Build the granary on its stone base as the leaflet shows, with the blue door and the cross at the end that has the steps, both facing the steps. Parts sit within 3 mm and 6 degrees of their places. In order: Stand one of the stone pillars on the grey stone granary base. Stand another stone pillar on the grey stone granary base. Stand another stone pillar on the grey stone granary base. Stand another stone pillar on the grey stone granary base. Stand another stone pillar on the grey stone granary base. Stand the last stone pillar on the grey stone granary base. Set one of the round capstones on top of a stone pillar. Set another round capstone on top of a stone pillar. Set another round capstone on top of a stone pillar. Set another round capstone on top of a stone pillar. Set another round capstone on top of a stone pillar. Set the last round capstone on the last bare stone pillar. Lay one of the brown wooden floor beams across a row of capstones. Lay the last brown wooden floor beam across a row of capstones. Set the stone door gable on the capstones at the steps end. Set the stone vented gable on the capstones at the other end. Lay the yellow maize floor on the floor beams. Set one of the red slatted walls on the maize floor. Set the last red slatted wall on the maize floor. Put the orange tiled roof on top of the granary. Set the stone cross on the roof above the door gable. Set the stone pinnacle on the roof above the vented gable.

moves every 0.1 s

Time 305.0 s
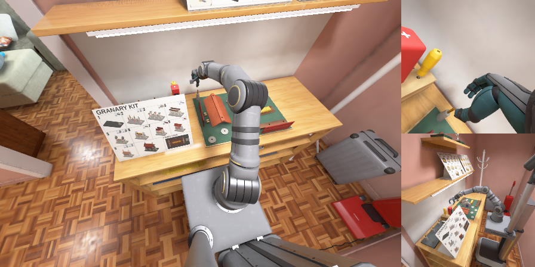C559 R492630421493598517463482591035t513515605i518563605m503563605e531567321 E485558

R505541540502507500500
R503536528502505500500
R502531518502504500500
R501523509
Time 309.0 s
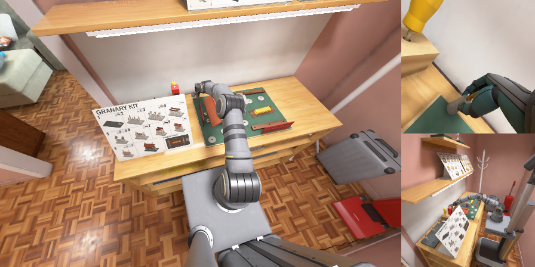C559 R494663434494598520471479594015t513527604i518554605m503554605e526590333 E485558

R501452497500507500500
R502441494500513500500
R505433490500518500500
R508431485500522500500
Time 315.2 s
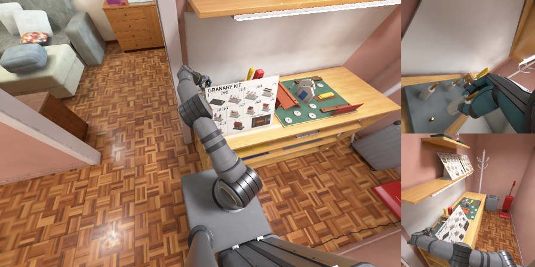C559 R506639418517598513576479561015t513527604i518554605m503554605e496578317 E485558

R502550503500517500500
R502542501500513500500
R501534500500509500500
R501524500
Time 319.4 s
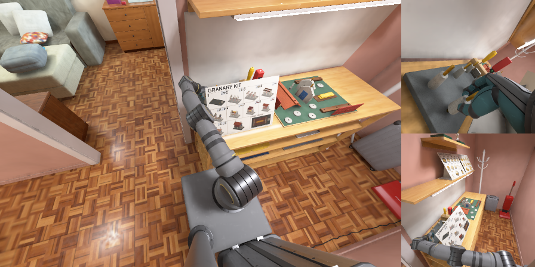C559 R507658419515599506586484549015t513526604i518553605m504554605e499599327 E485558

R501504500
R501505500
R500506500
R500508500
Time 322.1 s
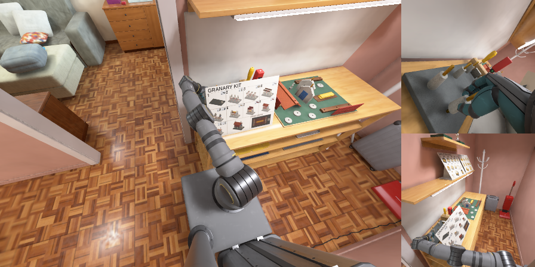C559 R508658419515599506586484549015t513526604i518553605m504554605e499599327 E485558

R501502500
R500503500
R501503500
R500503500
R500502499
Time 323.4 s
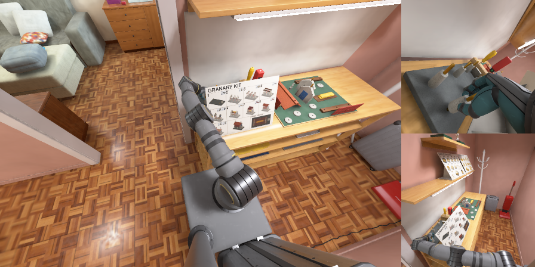C559 R507659419515599506586484549015t513526604i518553605m504554605e499598327 E485558

R499500500
R500501500
R500502500
R501503500
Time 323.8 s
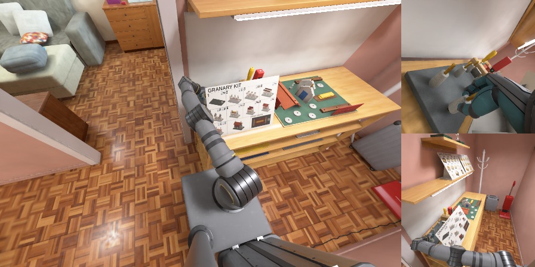C559 R507659419515599506586484549015t513526604i518553605m504554605e499598327 E485558

R501503500
hold
R501502501
R501501501
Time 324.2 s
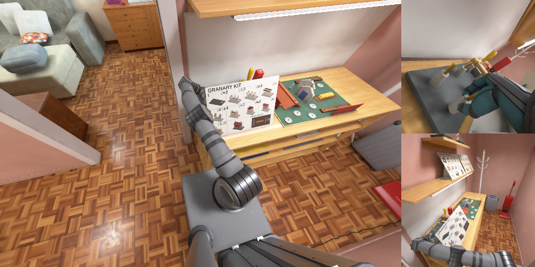C558 R507659419515599507586484549015t513526604i518553605m504554605e499599327 E485558

R501500501
R501501500
hold
R500502500
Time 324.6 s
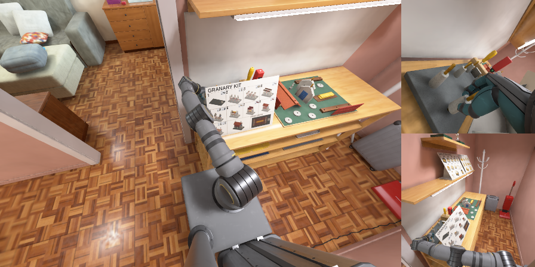C558 R507659419515599507586484549015t513526604i518553605m504554605e499599327 E485558

R500503500
R501502501
R501501502
hold
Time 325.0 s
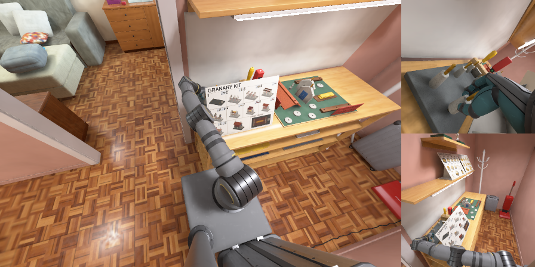C558 R507659419515599507586484549015t513526604i518553605m504554605e499599327 E485558

R500501501
hold
R501502500
R501502500
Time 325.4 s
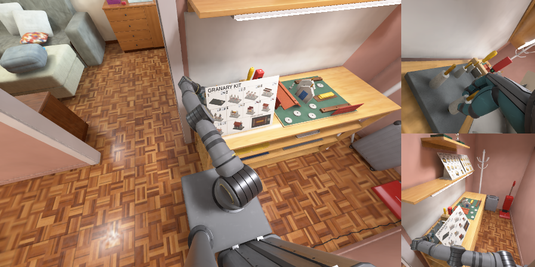C558 R507659419515599507586484549015t513526604i518553605m504554605e499599327 E485558

R501501500
R502500502
R503500502
R503499502
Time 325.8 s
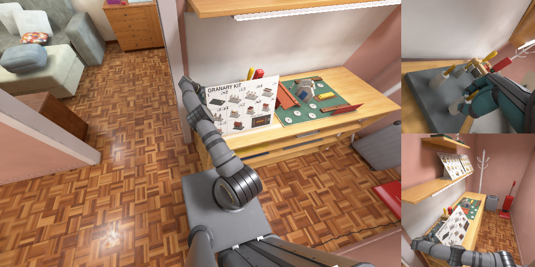C559 R507659420515599506586484549015t513526604i518553605m504554605e499600327 E485558

R503498501
R503499501
R503499500
R503498499
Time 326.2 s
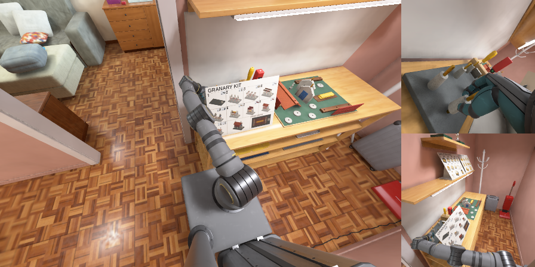C559 R508659420515599506586484549015t513526604i518553605m504554605e500599327 E485558

hold
R501500499
hold
R500503500
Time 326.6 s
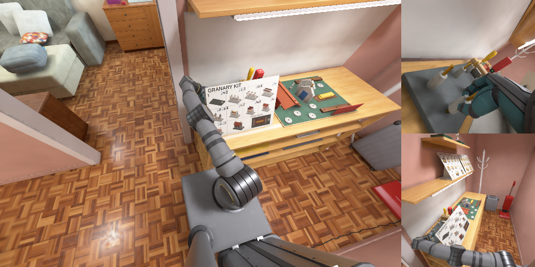C559 R508659419515599506586484549015t513526604i518553605m504554605e499599327 E485558

R500503500
R501504500
R500503500
R499502499
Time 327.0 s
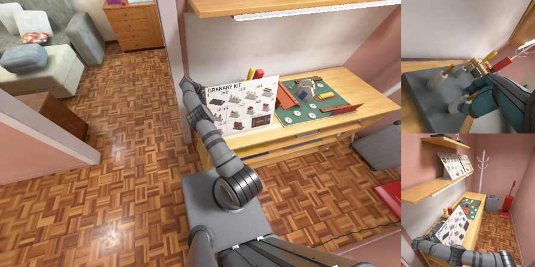C558 R508659420515599507586484549015t513527604i518554605m504554605e499599327 E485558

R499500499
R501500499
R502501500
R502502500
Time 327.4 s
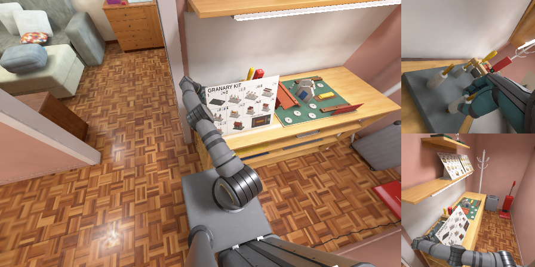C559 R508659419515599507586484549015t513526604i518553605m504554605e499598327 E485558

hold
R501503500
R500502499
R499501497
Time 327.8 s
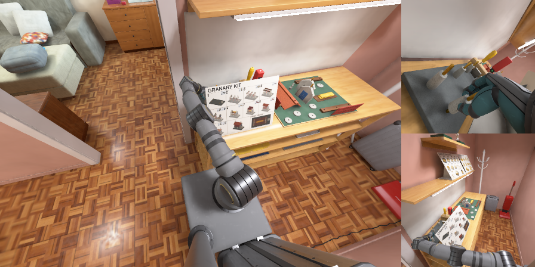C558 R508659419515599507586484549015t513527604i518554605m504554605e499598327 E485558

hold
R498500498
R498499499
hold
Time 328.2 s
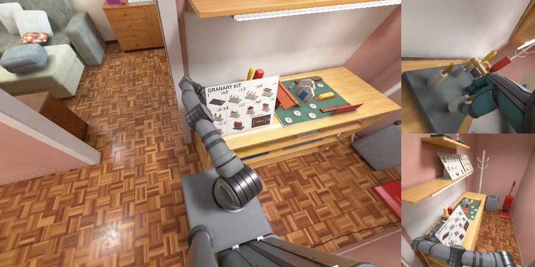C559 R508659419515599507586484549015t513526604i518553605m504554605e498598327 E485558

R499499499
R499498499
R499499499
R500501500
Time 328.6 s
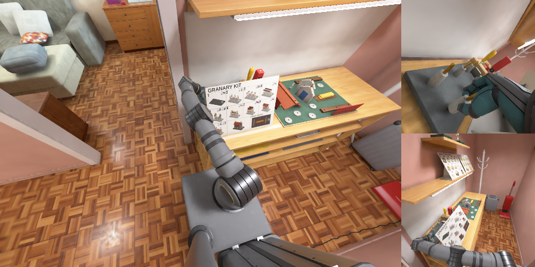C559 R507659418515599506586484549015t513526604i518553605m504554605e498597326 E485558

hold
R501503500
hold
R501503500
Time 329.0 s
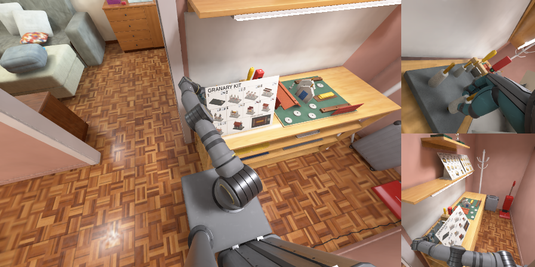C558 R507659418515599507586484549015t513526604i518553605m504554605e498598326 E485558

R502502500
R501501501
R500500500
R499501500
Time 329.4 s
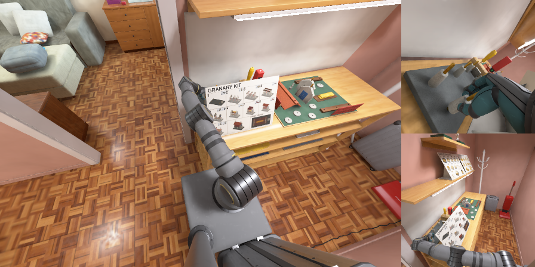C559 R507659419515599507586484549015t513526604i518553605m504554605e498598327 E485558

hold
R500502500
hold
hold
R500501501
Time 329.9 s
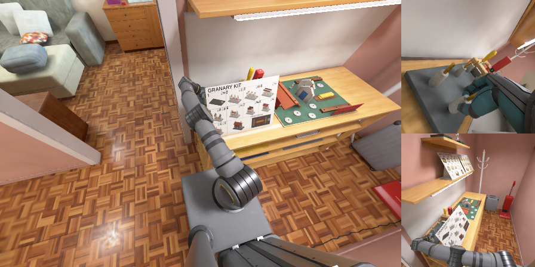C558 R507659419515599507586484549015t513526604i518553605m504554605e498598327 E485558

R499501502
hold
R500499502
R500500501
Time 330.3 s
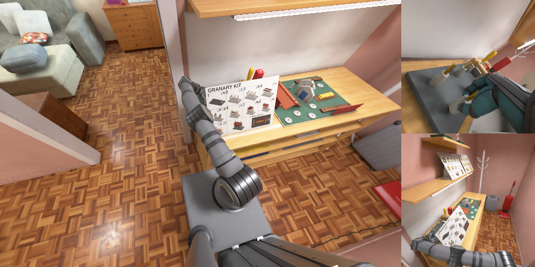C559 R507659419515599506586484549015t513526604i518553605m504554605e499599327 E485558

R500500502
R500499502
R500499502
R501500501
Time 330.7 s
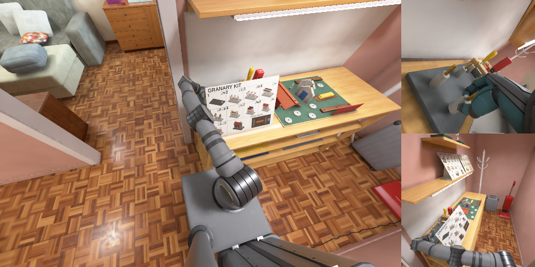C559 R506659419515599506586484549015t513526604i518553605m504554605e499600327 E485558

R501501500
R501502500
hold
R501503500
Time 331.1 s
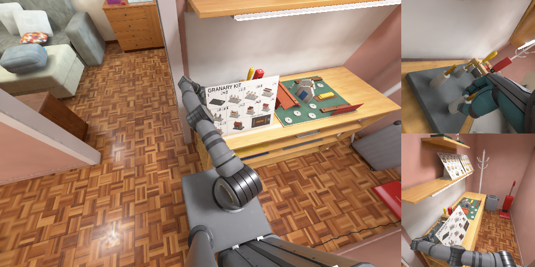C559 R506659420515599507586484549015t513526604i518553605m504554605e499600327 E485558

R501502500
R501501500
R502500500
hold
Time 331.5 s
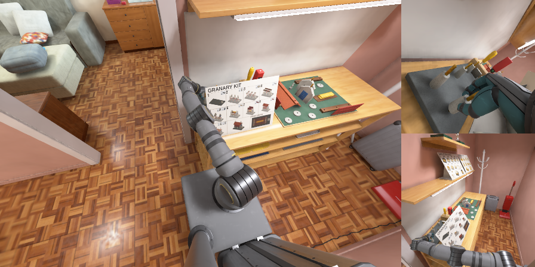C559 R506659420515599507586484549015t513526604i518553605m504554605e499600327 E485558

R502501500
R501502500
hold
hold
R502501501
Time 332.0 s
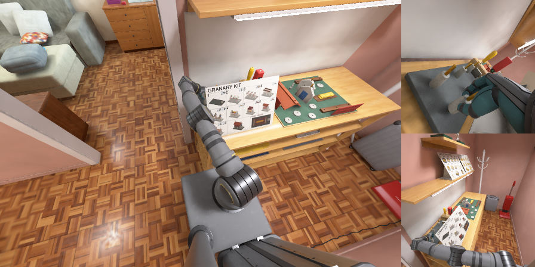C558 R507659420515599507586484549015t513526604i518553605m504554605e499600327 E485558

R502501502
hold
R503499502
R504499500
